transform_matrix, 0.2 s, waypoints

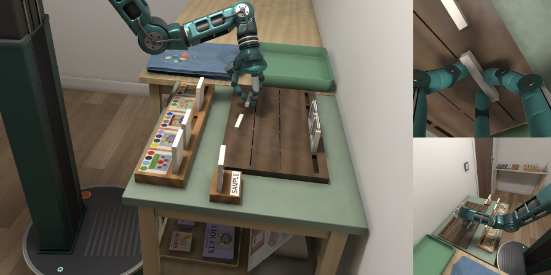R 547 -23 60, 6 0 -100, -25 97 -2, 25, tips 0 -27 153, 8 5 150, -23 13 153. Base. Camera 376 -1119 649, 4 83 -56, 100 -2 3
matrix: -0.967 -0.247 0.060 0.547 -0.248 0.969 -0.002 -0.023 -0.058 -0.017 -0.998 0.060; gripper: 0.025; thumb: 0.000 -0.027 0.153; index: 0.008 0.005 0.150; middle: -0.023 0.013 0.153
base: 0.000 0.000 0.000

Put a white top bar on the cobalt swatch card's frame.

matrix: -0.948 -0.269 0.170 0.588 -0.274 0.962 -0.008 -0.053 -0.162 -0.054 -0.985 0.078; gripper: 0.023; thumb: 0.000 -0.025 0.152; index: -0.007 -0.004 0.140; middle: -0.022 0.013 0.153
